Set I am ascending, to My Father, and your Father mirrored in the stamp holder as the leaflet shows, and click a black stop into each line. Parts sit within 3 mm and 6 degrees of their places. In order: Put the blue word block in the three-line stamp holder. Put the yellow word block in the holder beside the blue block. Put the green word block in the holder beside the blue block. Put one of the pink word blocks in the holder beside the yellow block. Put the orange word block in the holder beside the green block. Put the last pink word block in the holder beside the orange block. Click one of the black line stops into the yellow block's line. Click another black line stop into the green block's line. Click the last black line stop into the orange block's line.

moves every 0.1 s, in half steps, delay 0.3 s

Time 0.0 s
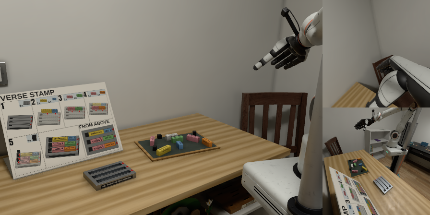C517 R606543559444567550561493579136t521485675i530648677m506649678r482650673l460647646e609472403

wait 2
Ri501500500m501500500r500485502l500497502
Ri503500500m502500500r501441491l502469509
Rm503500500r502417458l509424494
Ri502501500r503433425l510416454
Rr502472437l506449436
Rr501496469l501488453
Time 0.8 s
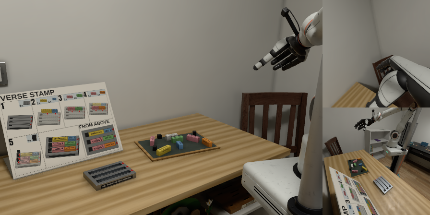C517 R606543559444567549561493579136t521485675i532648677m507649678r483604669l462623654e609472403

Rr501500493l500502480
Ri501499500r500500497l501502492
R493502506500494492500t500506502i501494501m500494500
R482508512500484480500t500511501i500490500m500488500
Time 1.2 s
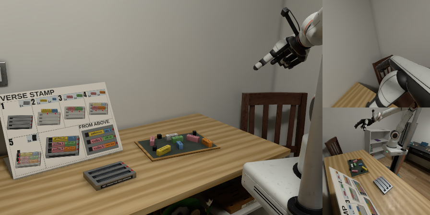C517 R606543559444567550561493579136t521484675i533648677m509649678r485557596l469554590e609472403

R467514519501474467500t500511501i500494499m500488500
R459520526503466456500t500511500i500496498m500488500
R449524528503458450500t500511500i500493499m500488500
R439526532506452443500t500511500i500489500m500488500
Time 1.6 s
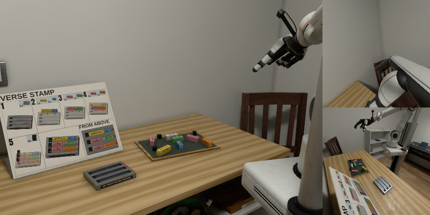C517 R602546561449575543550484585120t522495677i533635679m509638678r486557594l470556585e611470407

R432530534508448443500t500511500i500489500m500488500
R426534535507446447500t500511500i500488500m500488500
R420536536506442452500t500510500i500489500m500488500
R414540537507440457500t500509500i500489500m500488500
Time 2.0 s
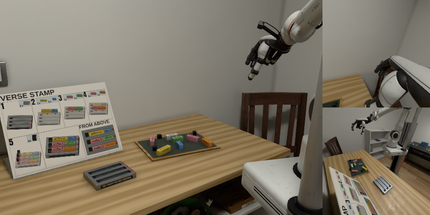C517 R591553567471591531507470595094t522509677i533624678m509622678r486557594l470556585e614467420

R404548540505436466500t500510500i500488500m500488500
R400556540502432473500t500509500i500488500m500488500
R400562540500430480500t500510500i500488500m500488500
R406566537497432488500t500510500i500487500m500488500
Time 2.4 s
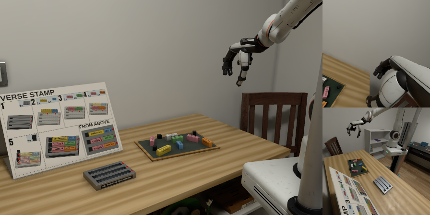C517 R576562575490596526461473588069t522520677i533611678m509608678r486557594l470556585e614466435

R421564532497440495500t500511500i500488500m500495500
R434560525498448498500t500511500i500494500m500495500
R447550518498456500500t500500499m500498500
R460542513498466502500t500509497i500494498m500492498r500501498l500500498
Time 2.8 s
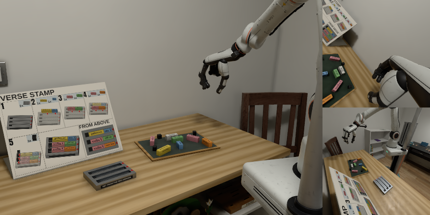C517 R554579584494598518416485552037t522534677i533592678m509592678r486557594l470556585e607473469

R473528508498476502500t500503500i500498500m500498500r501500500l501500500
R482516504500484502500t500502501r500500501l500500501
R490508502500492502500t500500502
R496502501t500505499i500497499m500498499r499500500l500500499
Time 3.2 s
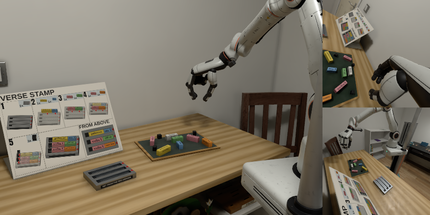C517 R545588587491599515405487529024t522542675i533587677m509587677r486557592l470556584e604480481

Rt500503500i500500499m500501500l501500500
Ri500501500
hold
Rr501500500
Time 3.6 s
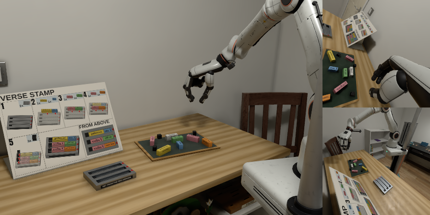C517 R542590588490599514404487524021t522545676i533587678m509587677r485557594l469556584e603483486

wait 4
R503496497
hold
R502498498
hold
R499502494502496500500
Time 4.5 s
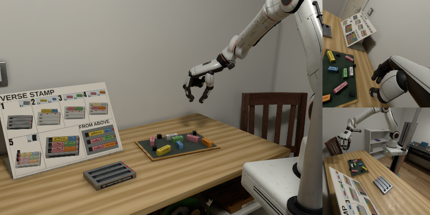C517 R542590588490598514404487524023t522545677i534589678m509589678r486557594l470555585e603483485

R489510480506486499500
R479520462510476498500
R469534445513466495500
R463544434513460495500
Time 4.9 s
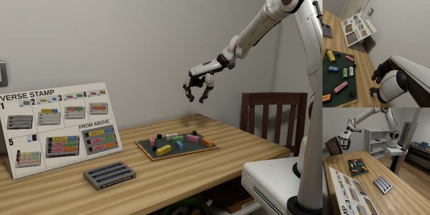C517 R542590587490598514404487523023t522545677i534589678m509589678r486557594l470555585e603483485

R461552427503460495500
R465554426492464493500
R470554431484468491500
R475548442477476491500
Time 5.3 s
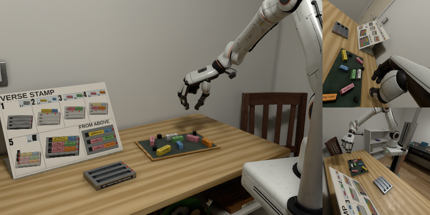C517 R535597577489597521401489498023t522545677i533589678m509589678r486557594l470555585e600483484

R482540455478482493500
R488534466482488494500
R493522479487492495500
R497514488491494496500
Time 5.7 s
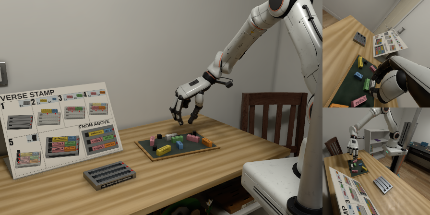C517 R528609561491599509403493475023t522545677i533589678m509589678r486557594l470555585e595487489

R501506494
R501502496498500500500
hold
hold
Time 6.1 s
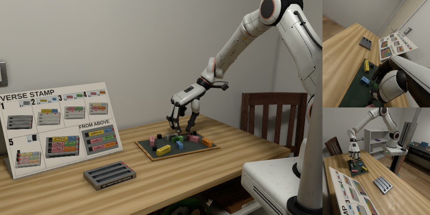C517 R526615556495600499405494468023t522545677i533589678m509589678r486557594l470555585e591493493

R493508479500502502500
R485520460498504502500
R485526460
R490528472
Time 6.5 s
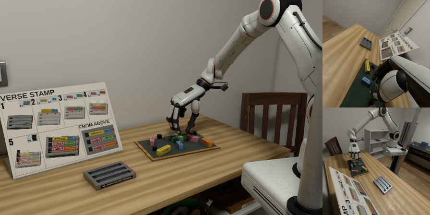C517 R526616555494600498405494468023t521545677i533589678m509589678r486557594l470555585e591493494

R495528485
R498526492
R502518500
R502510500
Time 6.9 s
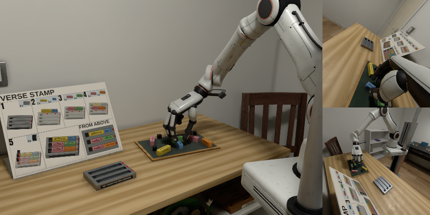C517 R522623547494600497405493470023t522545677i533589678m509589678r486557594l470555585e589493493

R502504500
hold
hold
Rt500503500i500497500m500497500
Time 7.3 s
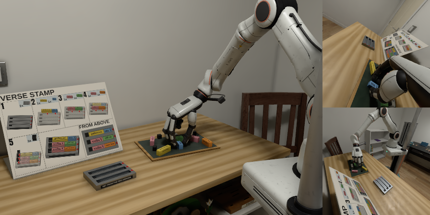C517 R522626548494600497405493470023t522545677i533589678m509589678r486557594l470555585e588494494

Rt500505500i500495500m500495500
Rt500505500i500495500m500495500
Rt500504499i500498499m500498499
Rt501512496i499495498m500496497r499501497l500500497
Rt502519493i499492497m500492496r500500496l501500496
